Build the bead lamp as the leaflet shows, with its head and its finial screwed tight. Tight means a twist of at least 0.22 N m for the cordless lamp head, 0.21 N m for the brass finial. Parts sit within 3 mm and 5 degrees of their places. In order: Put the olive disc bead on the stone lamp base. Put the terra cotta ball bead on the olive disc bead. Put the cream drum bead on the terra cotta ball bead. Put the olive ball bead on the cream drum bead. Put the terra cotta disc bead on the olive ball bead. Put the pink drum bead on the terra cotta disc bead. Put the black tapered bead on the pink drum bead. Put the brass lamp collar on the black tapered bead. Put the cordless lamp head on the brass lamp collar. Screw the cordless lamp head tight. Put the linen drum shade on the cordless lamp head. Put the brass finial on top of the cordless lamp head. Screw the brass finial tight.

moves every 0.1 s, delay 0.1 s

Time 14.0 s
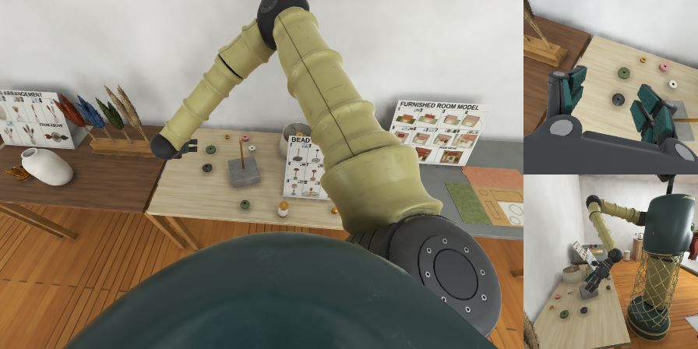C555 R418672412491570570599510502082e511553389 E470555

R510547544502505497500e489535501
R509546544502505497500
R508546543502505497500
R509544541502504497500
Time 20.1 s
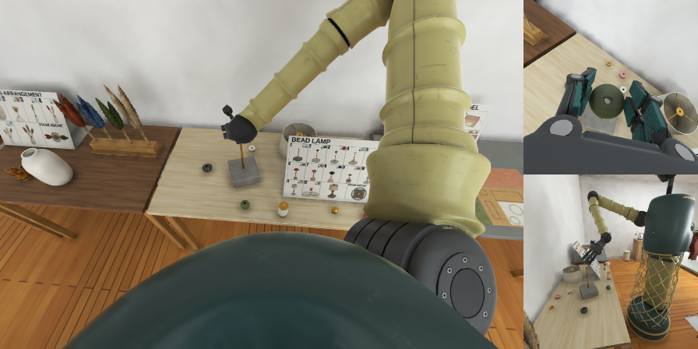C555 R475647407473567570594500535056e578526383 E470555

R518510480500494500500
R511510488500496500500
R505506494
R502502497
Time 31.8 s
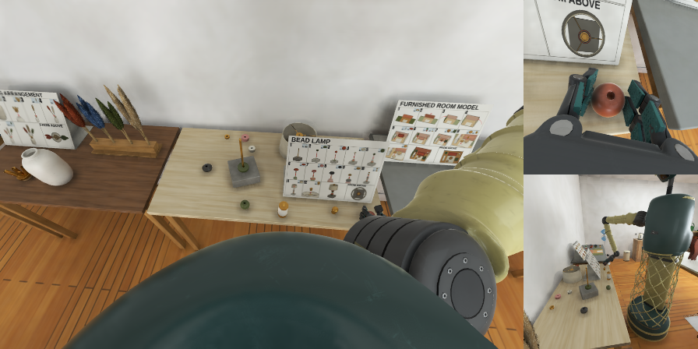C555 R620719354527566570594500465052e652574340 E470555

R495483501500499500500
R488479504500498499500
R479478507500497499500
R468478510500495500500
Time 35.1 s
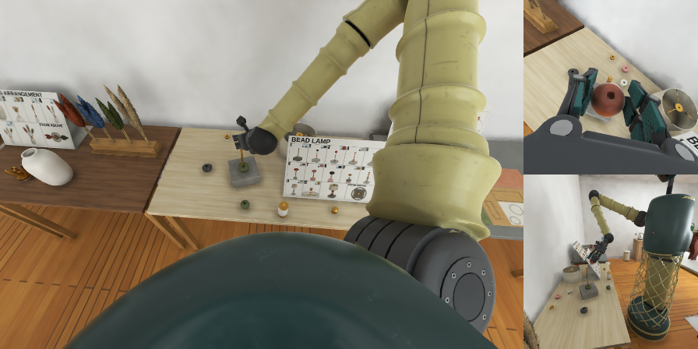C555 R482650400468566568591500542052e577521381 E470555

R496500507
R492501516
R488501524
R487501527
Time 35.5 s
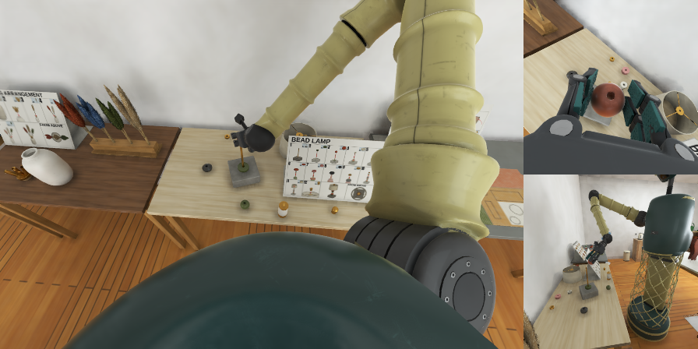C555 R480650405468566568591500542052e576522382 E470555

R489502523
R492503516e490499502
R496507508e492503503
R499511502
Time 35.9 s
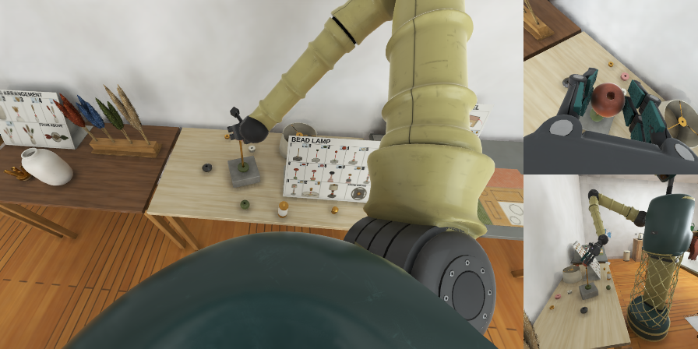C555 R475652414468566568591500542052e571522383 E470555

R500516500
R500521500
R500530499
R500538499
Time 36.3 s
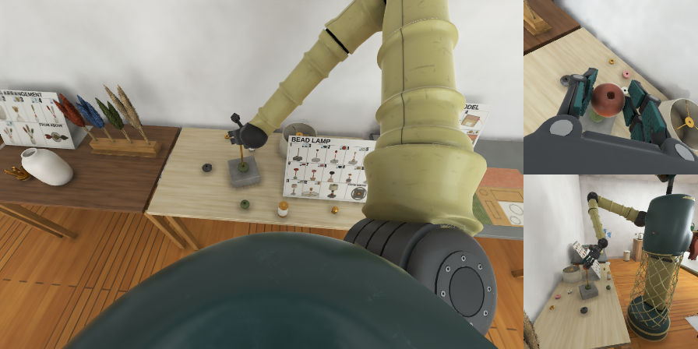C555 R475660414468566568591500542052e569527385 E470555

R500547499e485538514
R500552499
R500553499
R500550499500499500500
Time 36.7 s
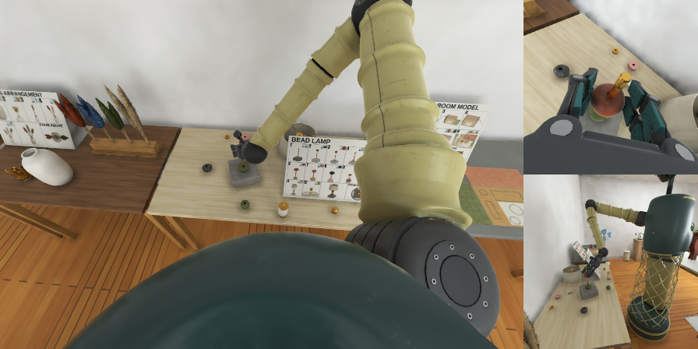C555 R475681414469566568591500542052e564544391 E470555

R500542499e486535506
R500533499
R500523499
R500514499
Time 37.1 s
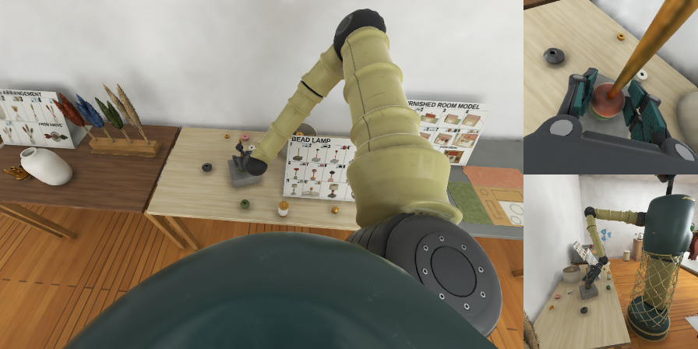C555 R475698414468566568590500543052e559559394 E470555

R500507499
hold
hold
R500499500
hold
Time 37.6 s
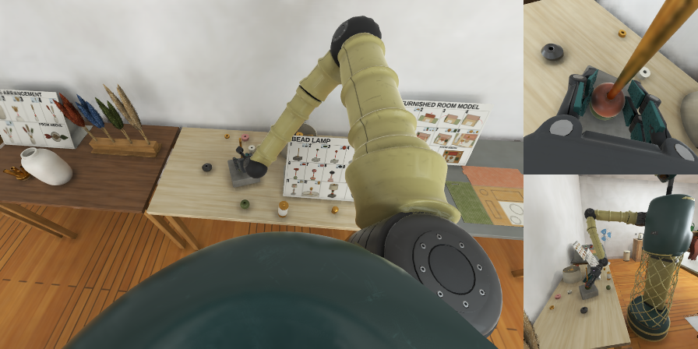C555 R475701414468566568590500543052e558562395 E470555

hold
hold
R499500499500500500522
hold
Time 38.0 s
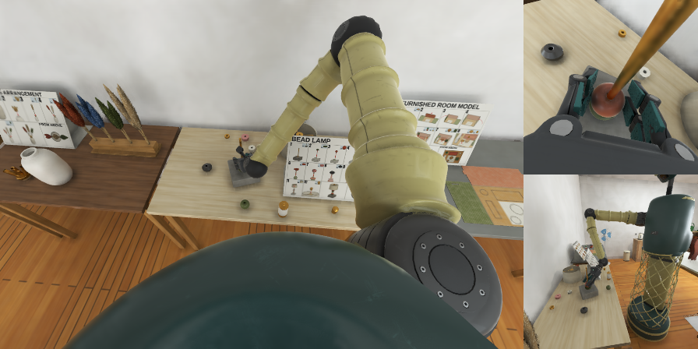C555 R475701414468566568590500543052e558562395 E470555

R500500499
hold
hold
hold
R503496493500500500491
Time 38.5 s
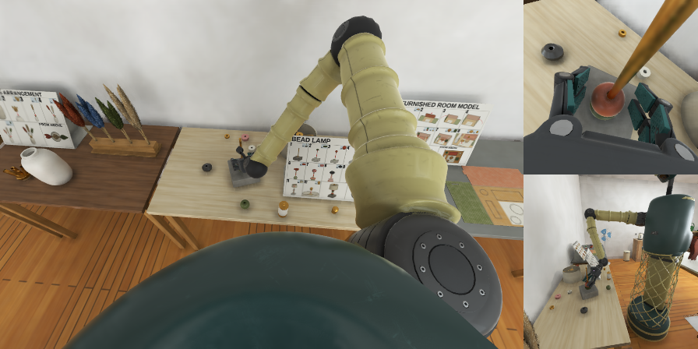C555 R475701414468566567590500543074e558562395 E470555

R506492486
R509488479
R512486475
R515486477500501499500e513490498
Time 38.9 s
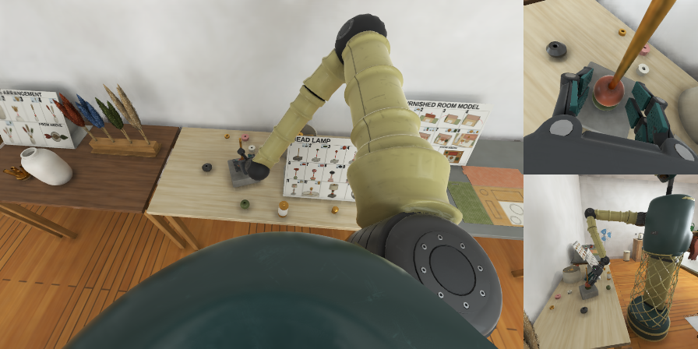C555 R478698408468566567590500543065e561561394 E470555

R518487483500502499500e513491497
R523487493500503500500e520490495
R529488501499504500500
R531487508498505499500
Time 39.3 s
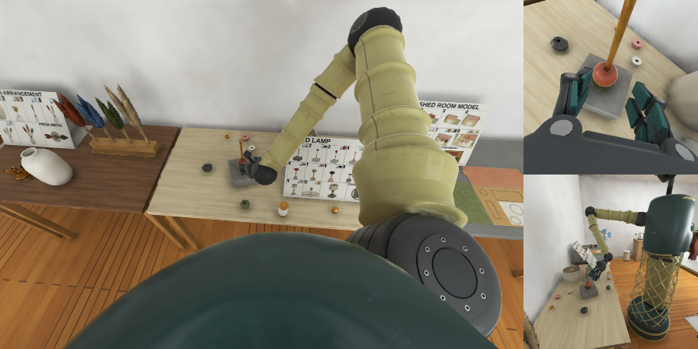C555 R487692401470567568591500540065e569557393 E470555

R531489512498506499500
R522492518499505499500
R513495523499504499500e508488496
R502498531499503499500
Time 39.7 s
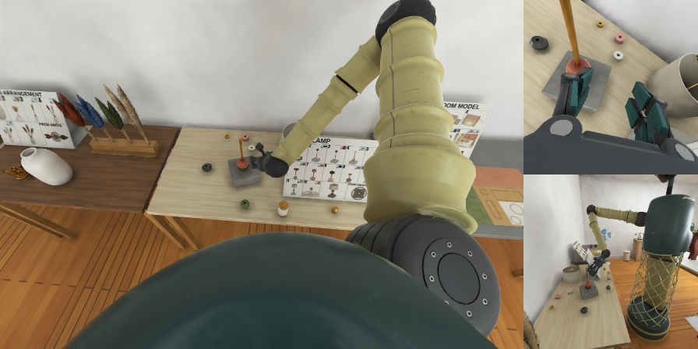C555 R498687407475569569594500534065e581551389 E470555

R494501539499503499500
R487504546
R481506551499501500500e474500506
R479512553499501500500e467505508
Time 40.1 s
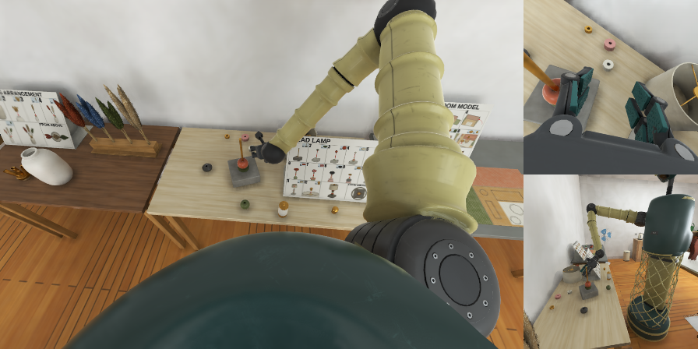C555 R497688423479570568595500530065e577549390 E470555

R479518550
R483525542500501499500
R487530533500501500500
R491532523
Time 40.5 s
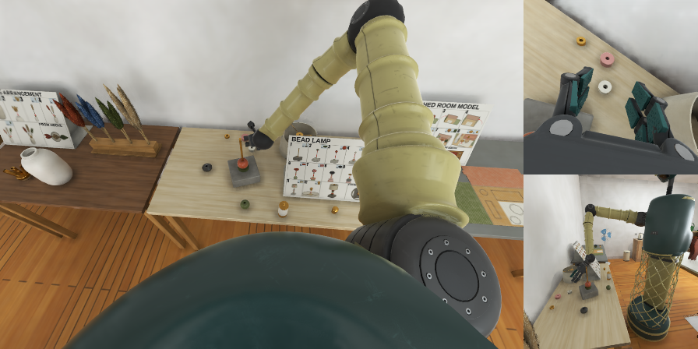C555 R488696445480571568596500528065e564554393 E470555

R494531515
R497525508e486522503
R498517504e489515502
R499508501e497508500
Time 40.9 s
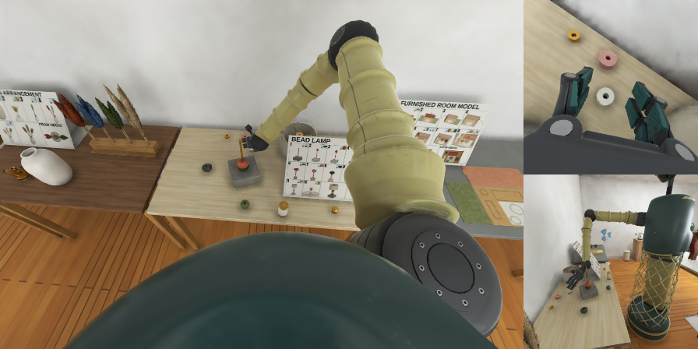C555 R485709452480571568596500528065e556565395 E470555

Re501504500
hold
hold
hold
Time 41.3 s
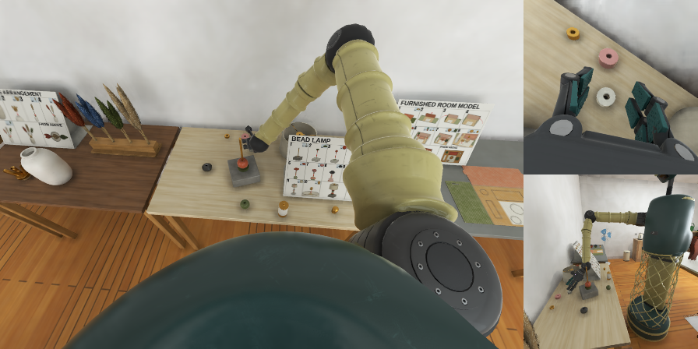C555 R485711453480570568596500528065e555567395 E470555

hold
R499503503
R498508506
R497512507
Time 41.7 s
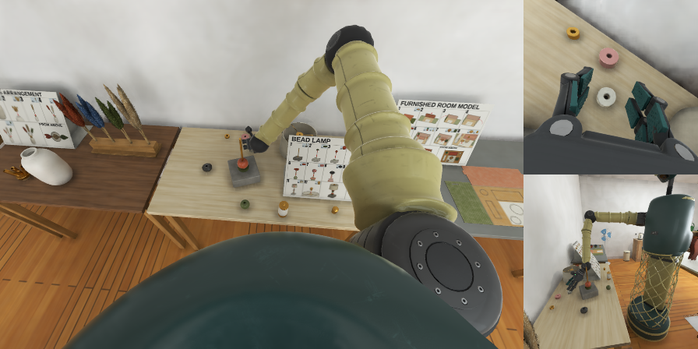C555 R485712454480571568596500528065e555568395 E470555

R498513506
R499512503
R500510501
hold
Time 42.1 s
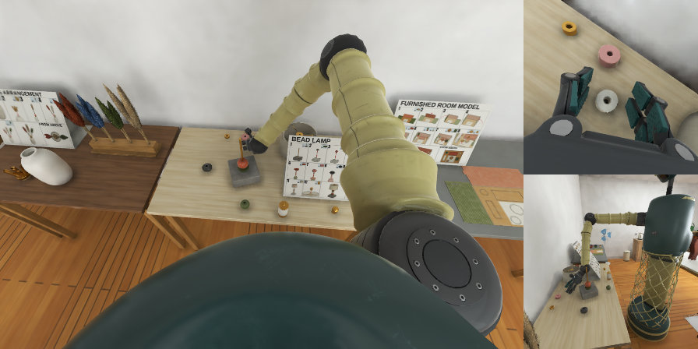C555 R484718456480571568596500528065e553574395 E470555

hold
hold
hold
R499500500500500500465
R499500500
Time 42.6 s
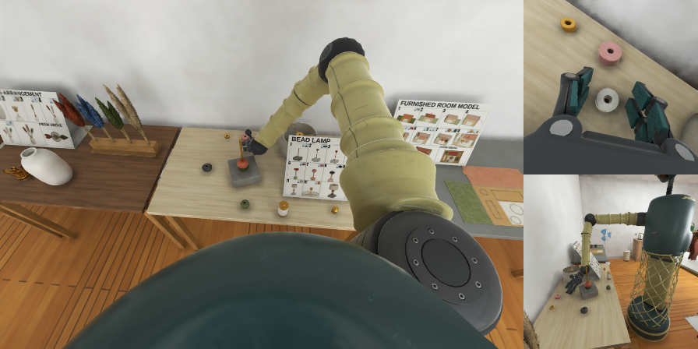C555 R484718456480571568596500528065e553574395 E470555

hold
R500499499
hold
hold
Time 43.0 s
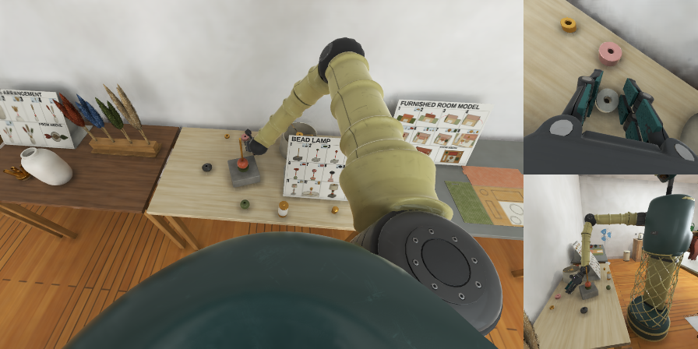C555 R484719456480571568596500528037e553574395 E470555

R500499500500500500493
R500499500500500500504
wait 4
R500491499
R500482497
R503472493
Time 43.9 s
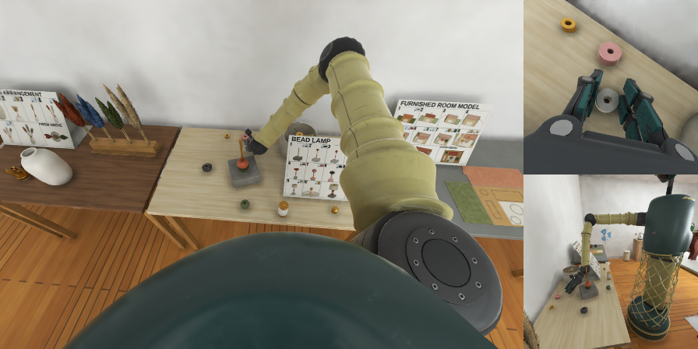C555 R484717456480571568596500528037e553573395 E470555

R505466488500499499500e511469498
R509458483e517462496
R511452477500498500500e525458493
R513447473
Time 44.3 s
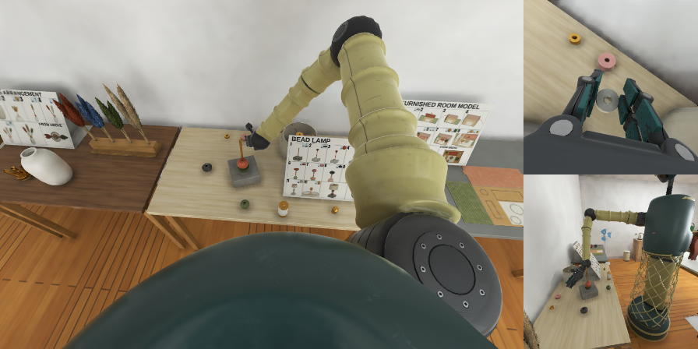C555 R487703451480571568596500529037e560560394 E470555

R514445471499498500500
R511444469499497500500e530452483
R507444468500497500500e523454482
R501448469500498499500
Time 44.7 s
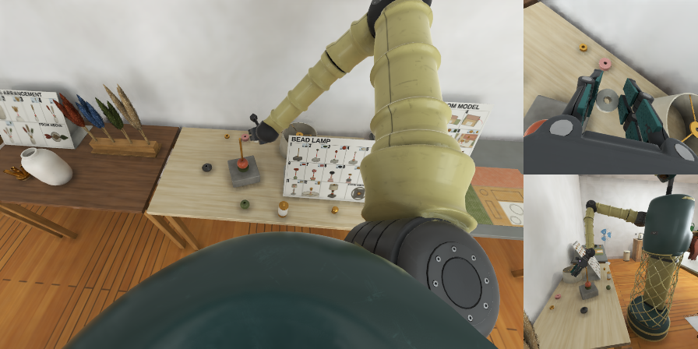C555 R492680439476571567594500533037e574540388 E470555

R495454470500498499500
R492463473500498499500
R490471478500498500500
R490479483500498500500
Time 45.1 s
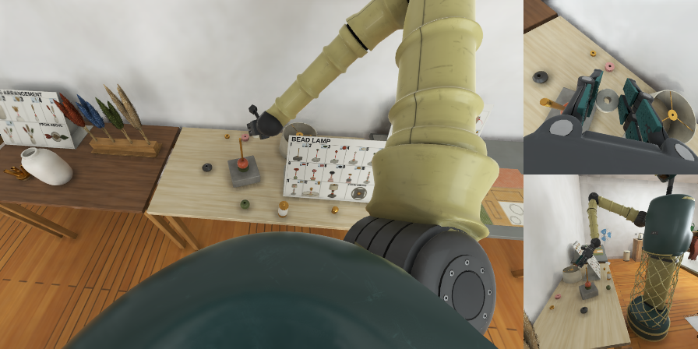C555 R491658425474571566593500536037e580522381 E470555

R491485487
R490488488500499500500e492487496
R489488487500499500500
R486486482500498500500
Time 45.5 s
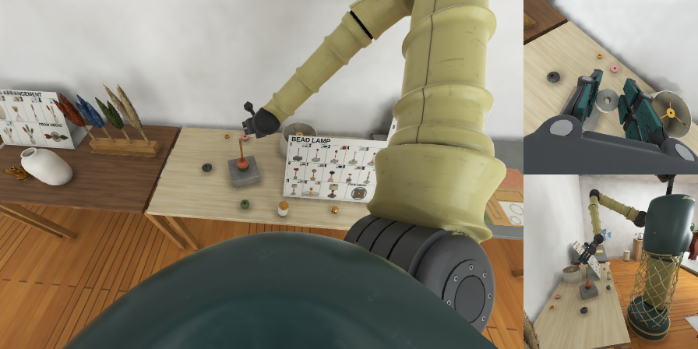C555 R488652420473571566592500538037e578518379 E470555

R484484476500498500500
R485490475500498500500
R487498477500498500500
R492506482500498500500
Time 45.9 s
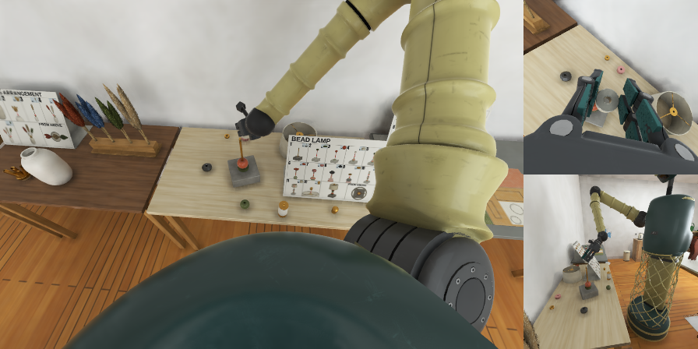C555 R482647411471570565591500541037e574513378 E470555

R496509488500498500500
R499506493
R500502497
hold
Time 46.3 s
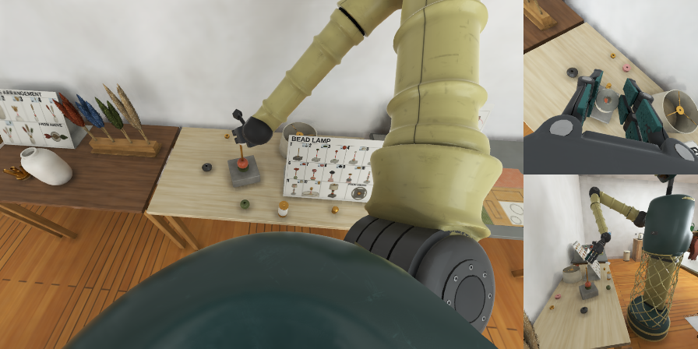C555 R480649405470571564590500543037e572516379 E470555

hold
R496500507e493497500
R493501514
R491502518
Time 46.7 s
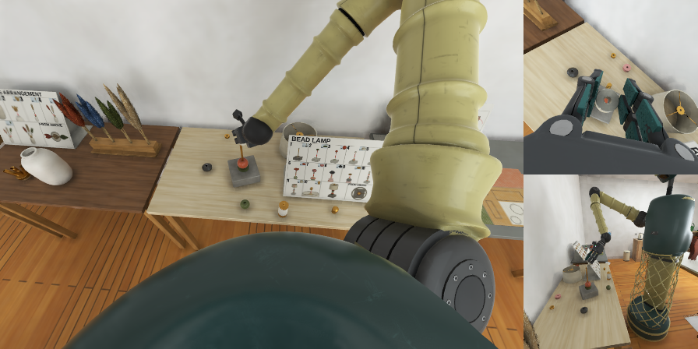C555 R479649406470570564590500543037e571515380 E470555

R491503519
R493505515
R496508508
R499510502500500500500
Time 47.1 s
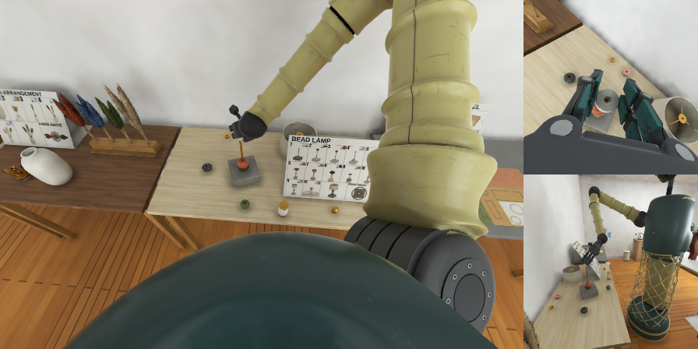C555 R475651413470571564590500543037e568516381 E470555

R500513499
R500518499
R499526500e492521511
R499535500e489528513
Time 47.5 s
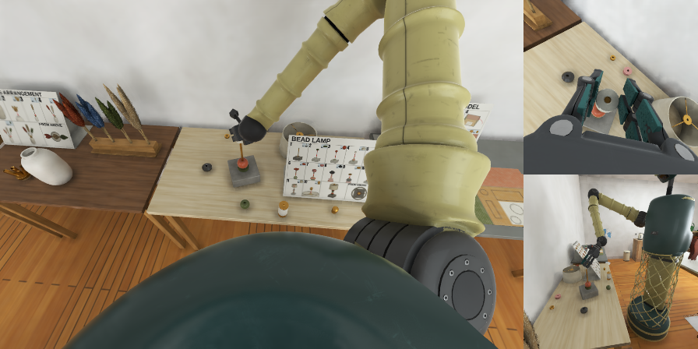C555 R475659414470571564590500543037e565524385 E470555

R500542499
R500545499
R500544499
R500537499e490532509
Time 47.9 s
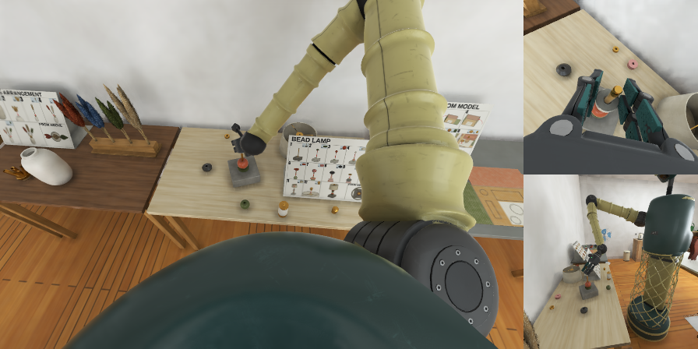C555 R475675414470571564591500542037e562537390 E470555

R500529499
R500520499
R500513499
R500506499
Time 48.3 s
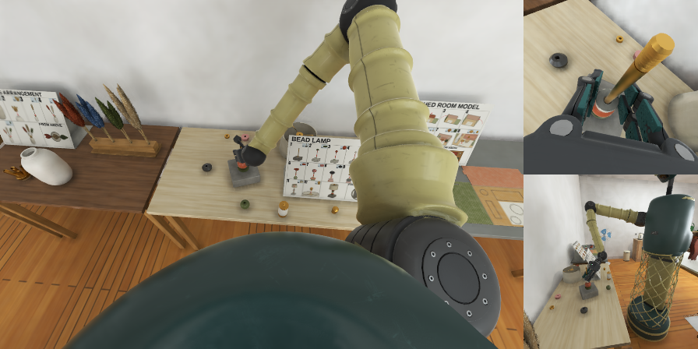C555 R475689414470571564591500543037e559548393 E470555

hold
hold
hold
R500500499500500499533
hold
